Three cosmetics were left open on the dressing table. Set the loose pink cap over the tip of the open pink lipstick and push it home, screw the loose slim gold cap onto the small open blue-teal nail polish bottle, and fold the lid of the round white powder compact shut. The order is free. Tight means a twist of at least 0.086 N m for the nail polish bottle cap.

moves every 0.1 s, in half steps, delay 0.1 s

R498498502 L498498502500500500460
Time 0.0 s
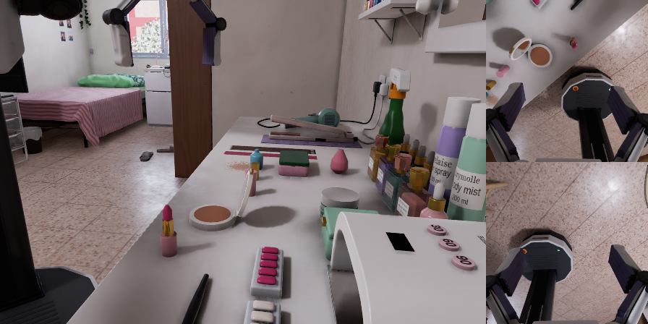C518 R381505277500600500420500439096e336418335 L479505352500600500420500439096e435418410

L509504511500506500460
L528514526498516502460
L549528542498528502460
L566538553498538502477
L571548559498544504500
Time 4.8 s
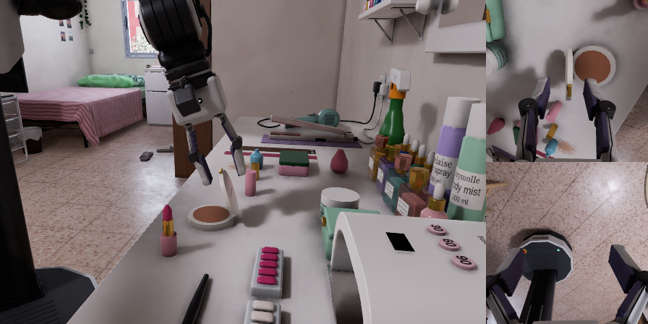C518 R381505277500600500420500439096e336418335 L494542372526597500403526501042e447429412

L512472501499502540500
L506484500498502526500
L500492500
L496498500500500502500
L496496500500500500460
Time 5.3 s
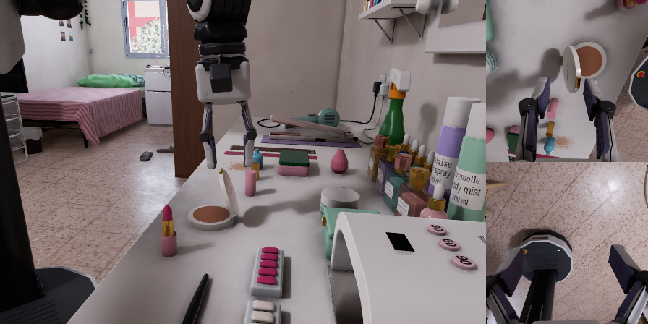C518 R381505277500600500420500439096e336418335 L495538372507600499400507502042e452430416

L498498502500500500460
L500498502500500500460
hold
hold
L496498502500500500473
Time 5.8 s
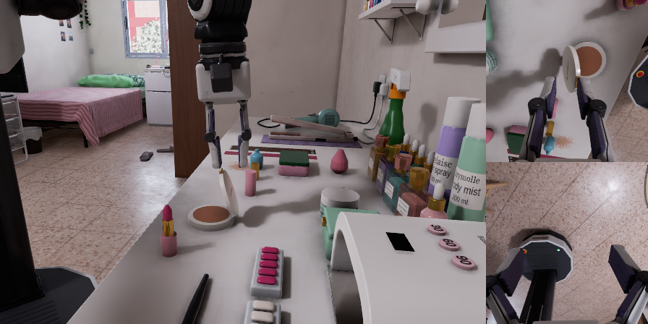C518 R381505277500600500420500439096e337418335 L495538372507600500400507502001e452431416

hold
L498498502
hold
L494506502500500506500
L488512501501500512500
L478516502501500512500
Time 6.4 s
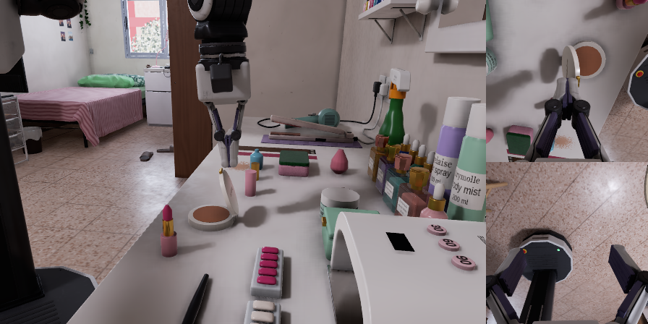C518 R381505277500600500420500439096e336418335 L495539372504600500400504502000e453432416

L470516500
L460524503
L458528501
L460534503
L466538503
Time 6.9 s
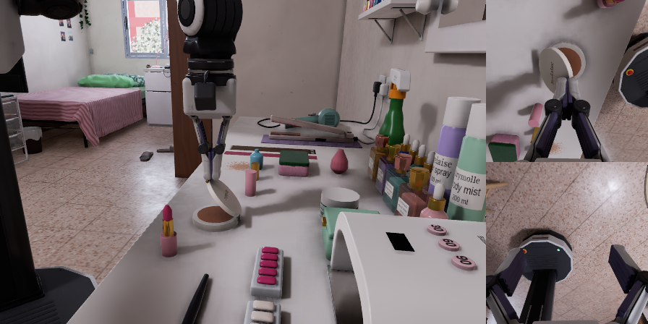C518 R381505277500600500420500439096e337418335 L487545372500600500400500502000e450433413

L474544502
L482544501
L490542501
L494534502
L496520502
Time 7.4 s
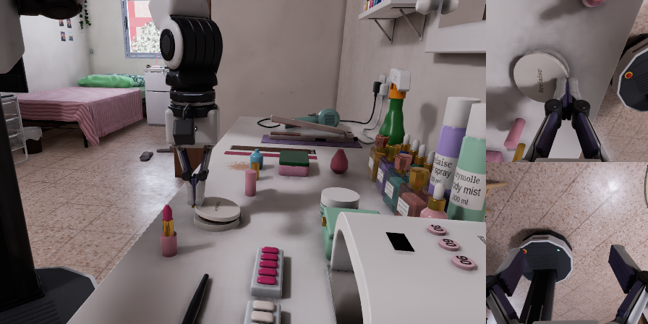C518 R381505277500600500420500439096e337418335 L482556372500600500400500502000e450440410

L498506502
hold
hold
L498478502500490500538
L500448504500478500500
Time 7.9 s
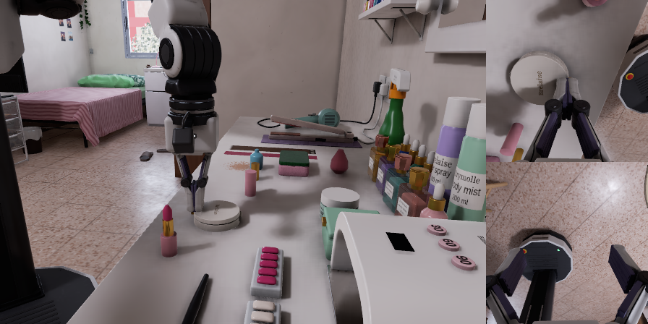C518 R381505277500600500420500439096e337418335 L482556372500600500400500501000e450439410

L509420513498466500500
L518414529500458500500
L540438555500456502500
L562468576500458502500
L573492591500460502500
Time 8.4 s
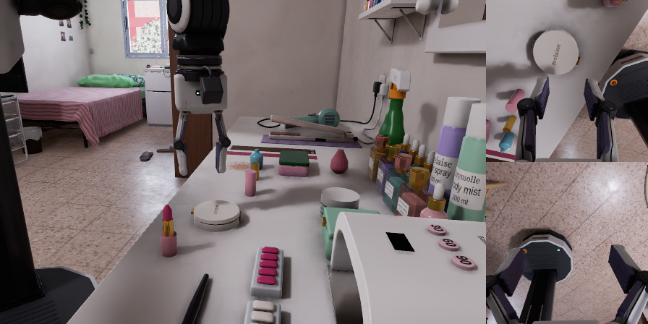C518 R380505277500600500420500439096e336418335 L488540379500600499405500470044e455427422

L575500591502462500500
L562508580502464498500
L547516563502468498500
L525522536502480498500
L509522515502490498500
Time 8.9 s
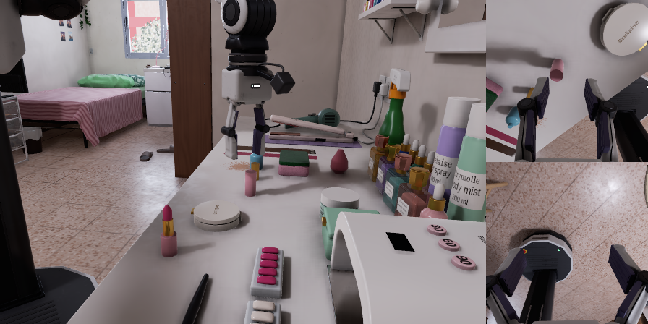C518 R381505277500600500420500439096e337418335 L502542397499600499417499445044e464429436

L500514502
hold
hold
hold
L498516500500500500492
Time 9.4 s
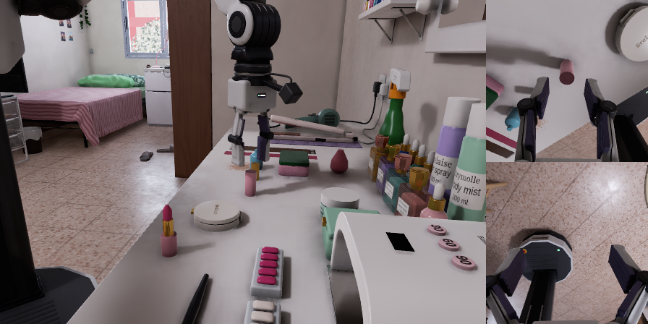C518 R381505277500600500420500439096e337418335 L504545398500600500419500441044e466432436

L498536500
L498548500
L498542500
L498528500
L498514502
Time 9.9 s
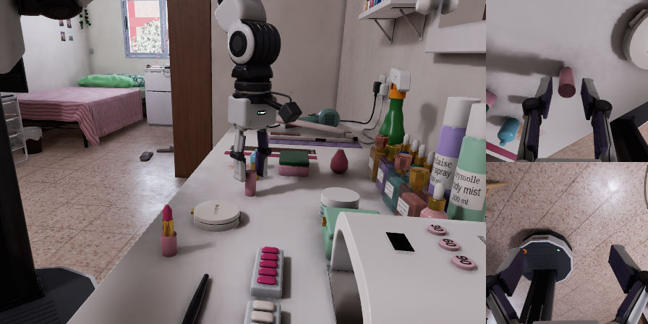C518 R381505277500600500420500439096e337418335 L504554398500600500419500441036e467438433

L498504502
hold
hold
L496498500500500500464
hold
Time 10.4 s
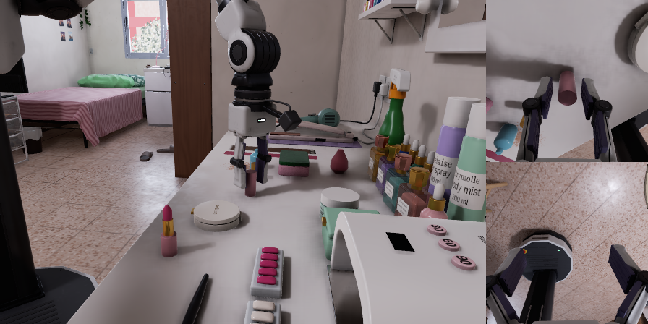C518 R381505277500600500420500439096e337418335 L504556398500600500419500441035e467440433

hold
L498496502
hold
hold
hold
L498470500500490500500
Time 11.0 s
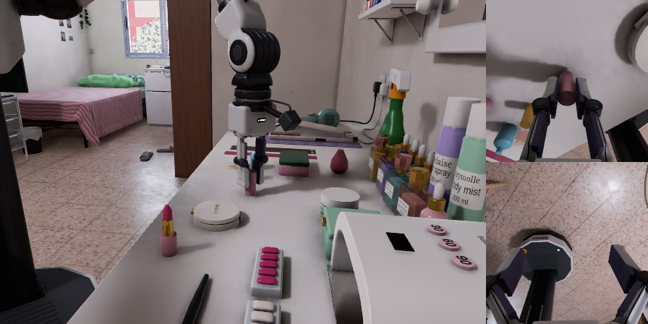C518 R381505277500600500420500439096e337418335 L504556398500600500419500441020e467440433

L498440500500482500500
L496414500500474500500
L494408498500470500500
L485410481502466500500
L473424460502464500500
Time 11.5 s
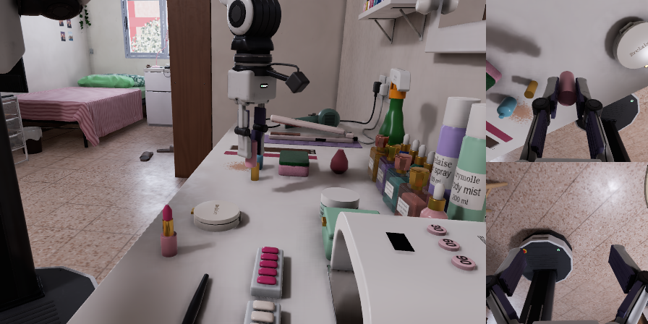C518 R381505277500600500420500439096e337418335 L504539398500600499432499427020e465430437

L459452431502464500500
L449478412500466502500
L442494402498468502500
L442498402498468500500
L443500404498468500500
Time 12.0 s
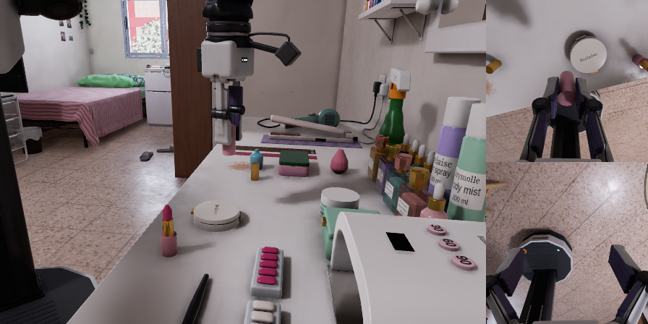C518 R381505277500600500420500439096e337418335 L492531376501600501459501409020e452424421

L443498404496468500500
L442500402496468502500
L445502404498470500500
L452512419498472500500
L463518439498474500500
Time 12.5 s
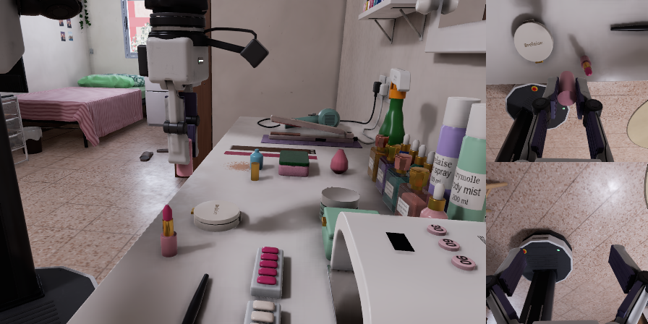C518 R381505277500600500420500439096e337418335 L479532353501600501484501401020e439431404

L480524469496484502500
L493522490498492502500
L500514502498498500500
hold
L498500502
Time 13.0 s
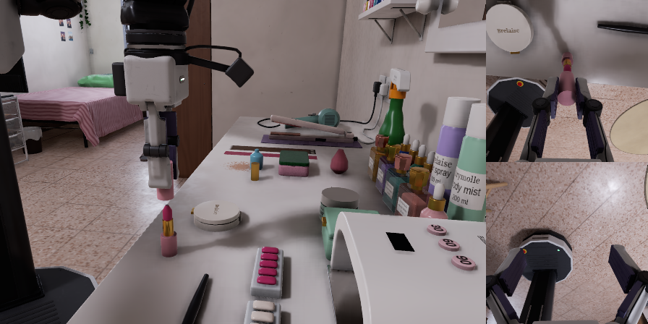C518 R381505277500600500420500439096e336418335 L476536349500600500492500400020e438436401

hold
hold
L500506502
L500514502
L500520502
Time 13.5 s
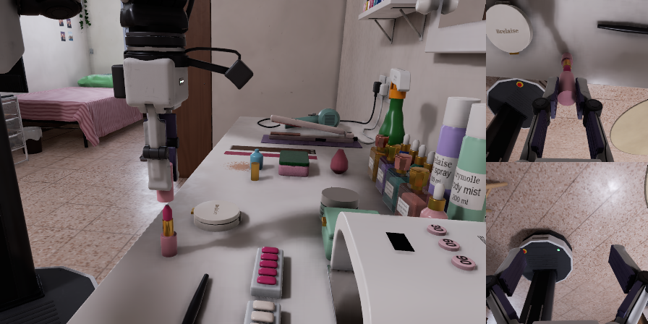C518 R381505277500600500420500439096e336418335 L476538348500600500492500400020e438437401

L500524500
L498528502
L498532502
L498532502
L498532502
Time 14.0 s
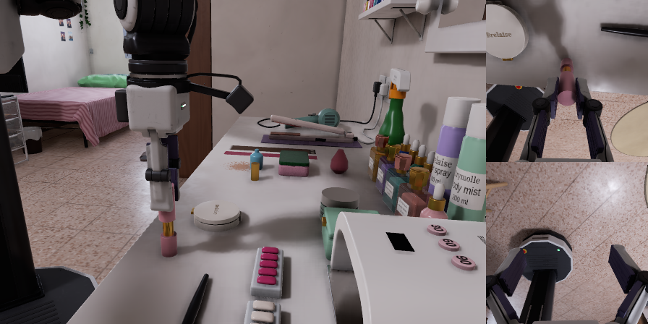C518 R381505277500600500420500439096e336418335 L477545348500600500492500400020e439442399

L498526502
L498522502
L498516502
L498516502
L498518502
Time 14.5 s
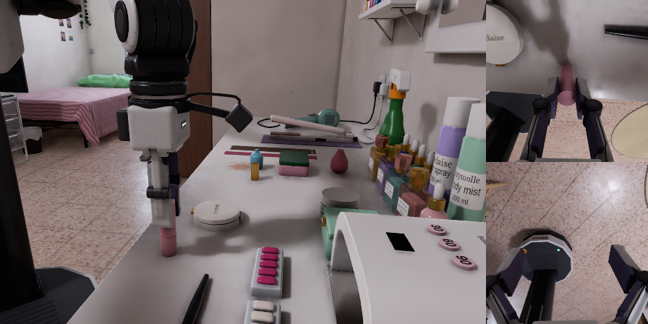C518 R380505277500600500420500439096e337418335 L477549348501600500492500400020e440445399

L498516502
L498506502
L498496504
L498488504
L498480504
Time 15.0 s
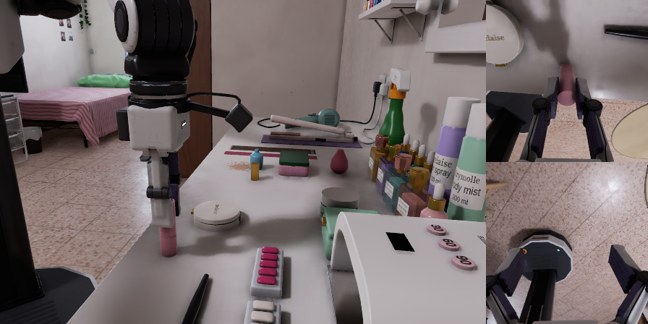C518 R381505277500600500420500439096e337418335 L477549348500600500492500400020e440445399

L498480502
hold
hold
hold
hold
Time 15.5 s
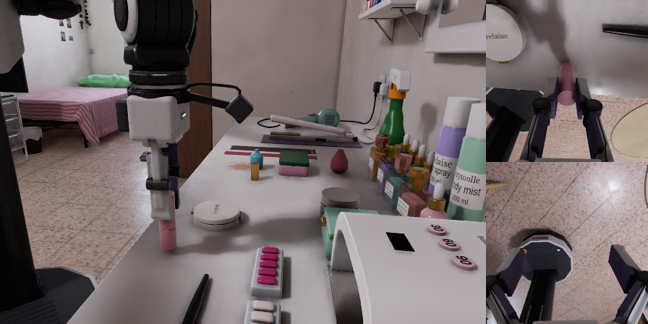C518 R381505277500600500420500439096e336418335 L477546348500600500492500400020e439443399

hold
hold
L498498504
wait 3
L498506502
L498514502
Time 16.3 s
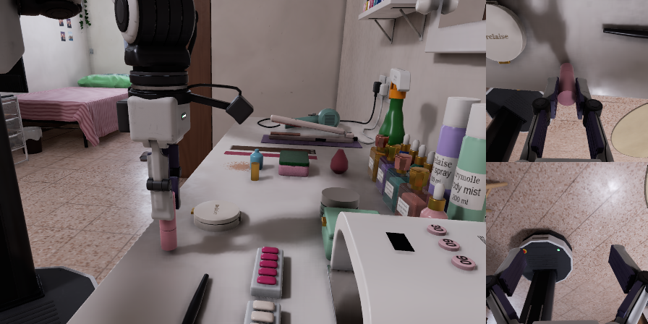C518 R381505277500600500420500439096e336418335 L477546348500600500492500400020e440443399

L498514502
L498508502500500500519
hold
hold
L500498502
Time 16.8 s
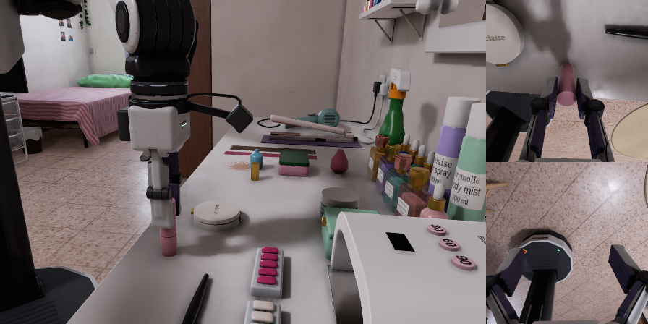C518 R381505277500600500420500439096e336418335 L477549348500600500492500400039e440445399

L500492502500498500500
L500470506500490500500
L503446516500478500500
L518446547500468500500
L532464582500462500500
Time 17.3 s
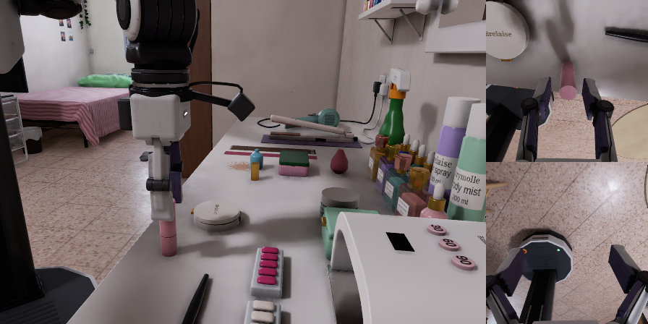C518 R381505277500600500420500439096e336418335 L477544349500600500499500400039e440441400

L544484605500460500500
L549494613500460500500
L549500613500462500500
L547500613502462500500
L545500613502464500500
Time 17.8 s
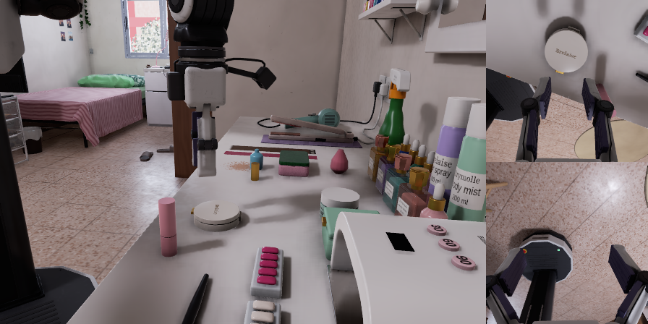C518 R381505277500600500420500439096e336418335 L488540375500600499534499406039e453428420

L547498613502464500500
L547498613502464500500
L547500613502462500500
L546500611502462498500
L544504607504462498500
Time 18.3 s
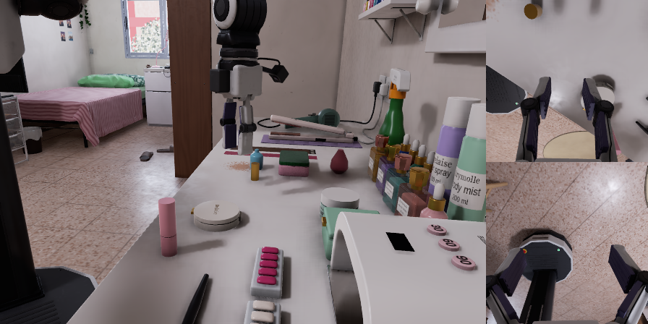C518 R381505277500600500420500439096e336418335 L499540400499600498559499419039e464426440

L535520586504462498500
L522536558504466500500
L510538529504478500500
L503530512502490498500
L498516502
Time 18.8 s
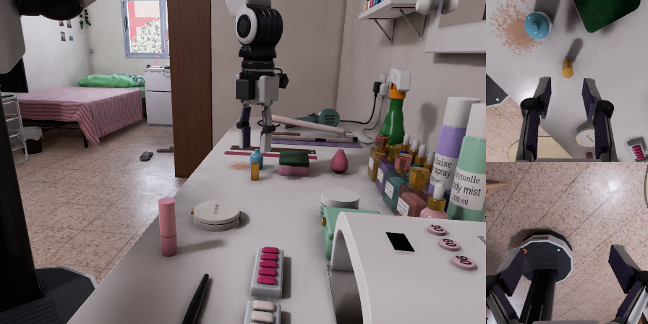C518 R381505277500600500420500439096e337418335 L507546418499600500580500439039e472432456

hold
hold
hold
L498498502500498500500
L498506500500498500493
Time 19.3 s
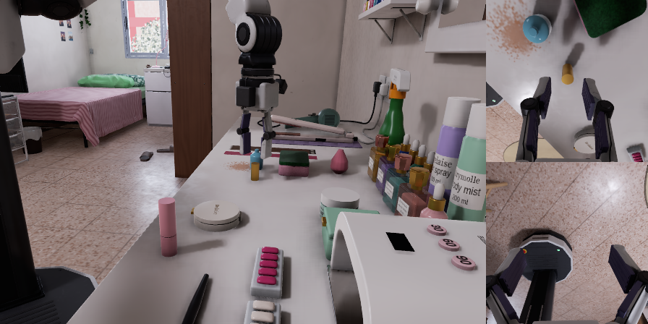C518 R381505277500600500420500439096e337418335 L507548418500600500580500440039e472432455

L498524500
L498536500
L498540500
L496532500
L496520500
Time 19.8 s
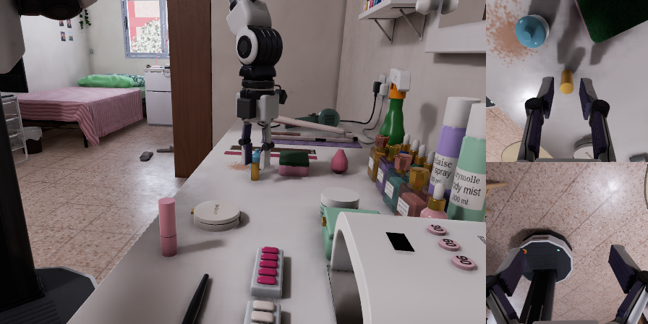C518 R381505277500600500420500439096e337418335 L507555418500600500580500440032e473438451

L498508500
hold
hold
hold
L496496502500500500468
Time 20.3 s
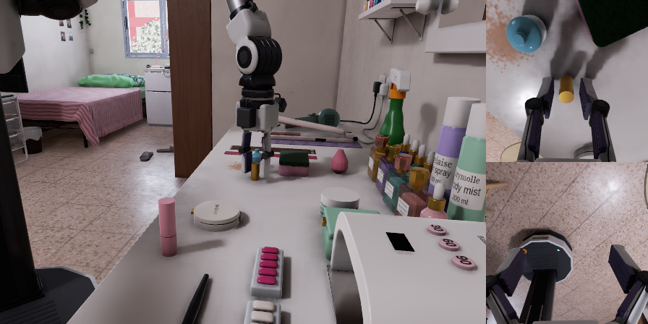C518 R381505277500600500420500439096e336418335 L507558418500600500580500441032e474439451

hold
hold
hold
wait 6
L496496498
hold
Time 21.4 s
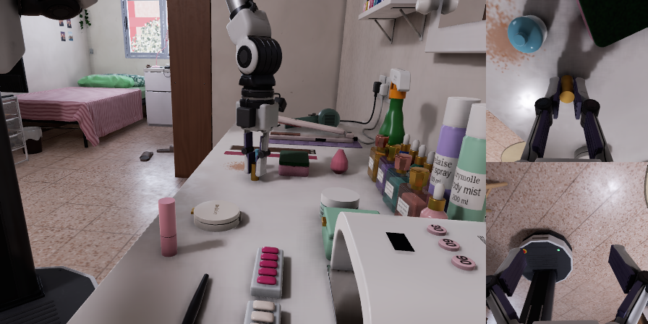C518 R381505277500600500420500439096e337418335 L507558418500600500580500441015e474439451

hold
hold
L496470502500490500500
L496442504500478500500
L497416510500464500500
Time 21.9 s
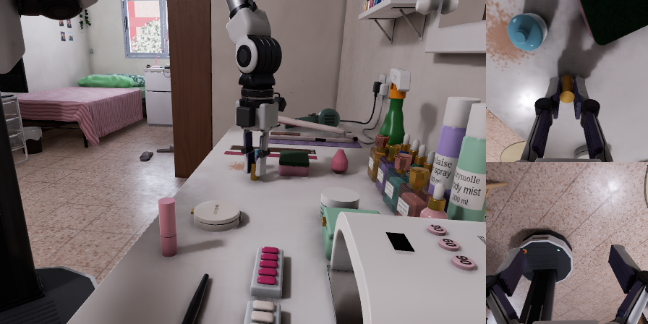C518 R381505277500600500420500439096e337418335 L507554418500600500583500444015e473435453

L498414522502456500500
L500432554502452500500
L502460582502452500500
L502494586500456502500
L503514568502464502500
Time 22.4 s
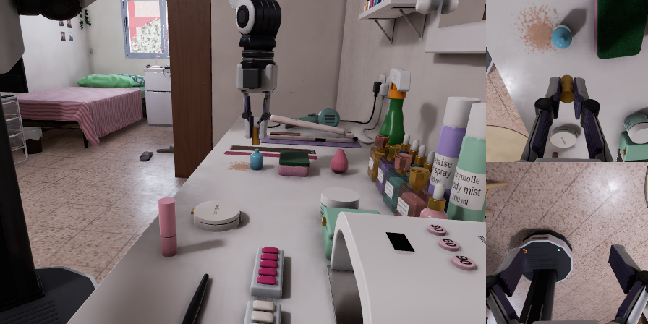C518 R381505277500600500420500439096e337418335 L507539427501600499597499474015e472428471

L501522540502478500500
L497520516
L494512504502498500500
L496504502
hold
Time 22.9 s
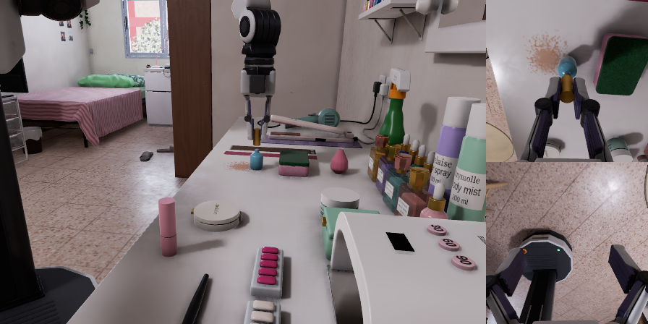C518 R381505277500600500420500439096e336418334 L508544436500600500600500491015e474433480

hold
hold
L498502500
L498506500
L498510500
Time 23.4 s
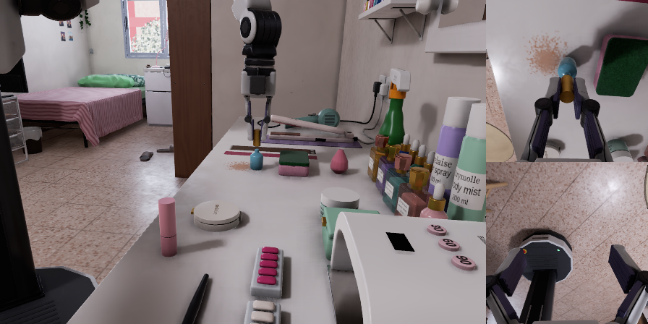C518 R381505277500600500420500439096e337418335 L508544436500600500600500491015e474433480

L496510502
L496508502
L496506502
L498504500
L498502500
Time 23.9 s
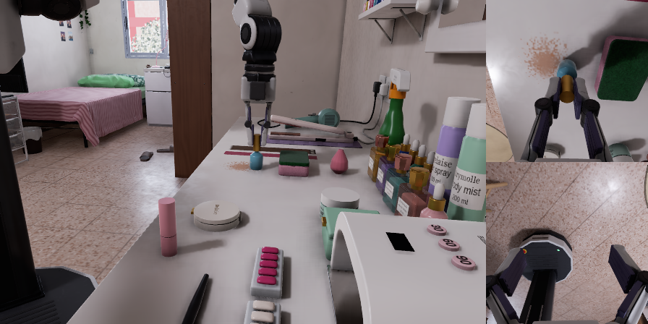C518 R381505277500600500420500439096e337418335 L508547436500600500600500491015e475434478

hold
hold
L498506500500522498500
L498510500500550498500
L498512500500582500500
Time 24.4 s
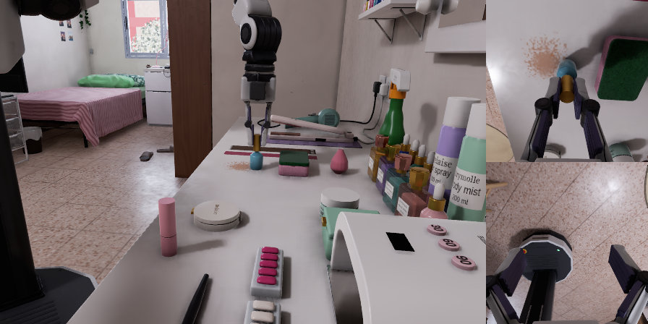C518 R381505277500600500420500439096e337418335 L508547436500600500599500487015e475434478

L498512502500602500500
L498512502500618500500
L496514502498628500500
L496514502500630500500
L496514500500630500500
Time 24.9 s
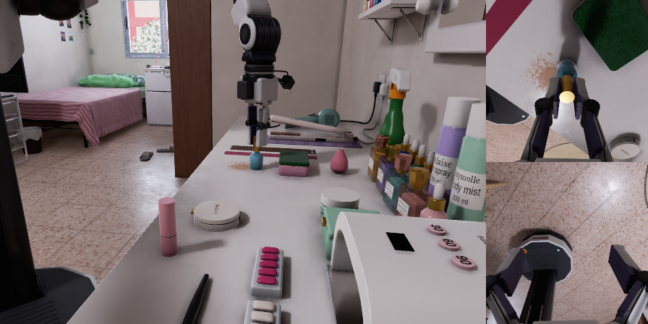C518 R380505277500600500420500439096e337418334 L508547436500600500544500410015e475434478

L496514500500630500500
L496514502500630500500
L496514502500632500500
L496514502500630500500
L496514502500630500500
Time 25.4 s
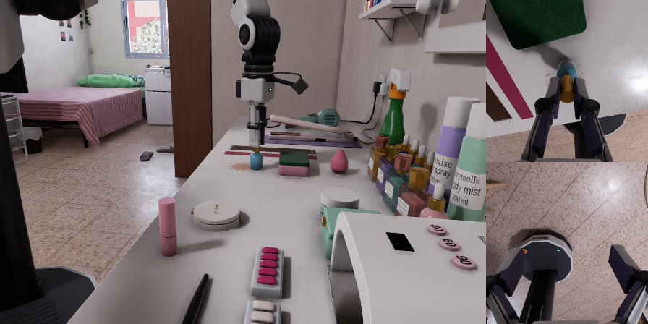C518 R380505277500600500420500439096e337419334 L508547436501600500439500420015e475434477

L496516502500630500500
L496516504500630500500
L496518504500630500500
L496520504502630500500
L498520504502630500500
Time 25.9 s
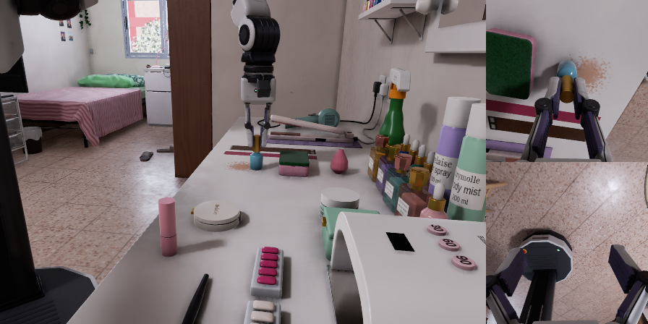C518 R380505277500600500420500439096e337418334 L508547436501600499402501519015e475435478

L498522504502630500500
L498522504500630502500
L498522504500622500500
L498522504500610500500
L498522504500600500500
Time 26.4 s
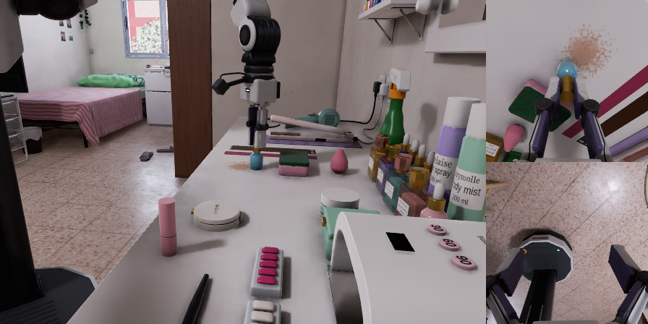C518 R380505277500600500420500439096e337419334 L508547436500600500460500592015e475435477

L498522504500594500500
L498522504500582500500
L498522502500570500500
L498522504500544500500
L498522504500520500500
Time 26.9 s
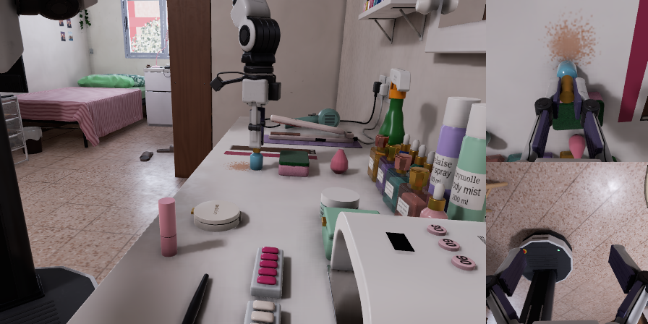C518 R380505277500600500420500439096e337419334 L508548436500600500536500593015e475435477

hold
hold
L498512504
L498504504500502500525
L498502504
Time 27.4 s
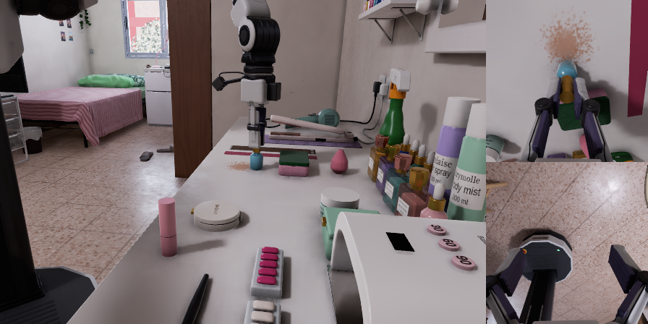C518 R381505277500600500420500439096e337419334 L508548436500600500540500592016e475435478

hold
L496496502500500500500
L494488500
L496468500
L496442502
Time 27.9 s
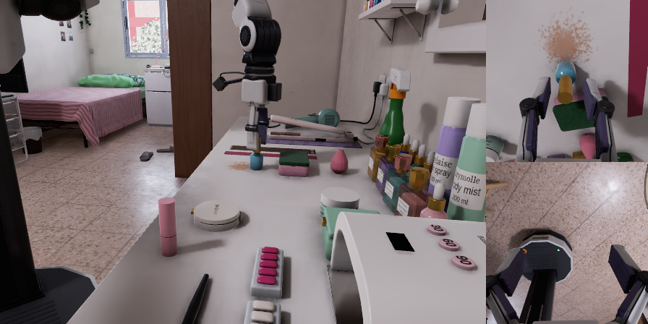C518 R381505277500600500420500439096e336418335 L508547436500600500541500591040e475435478

L496414502
L496400502
L496406500
L496426502
L496458502
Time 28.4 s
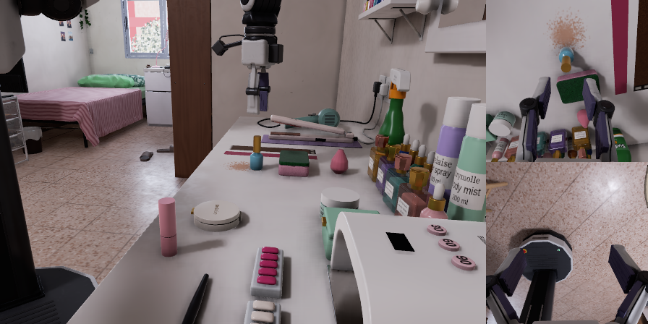C518 R381505277500600500420500439096e336418335 L508525436501600499541500591040e470426489

L498482502
hold
hold
hold
hold
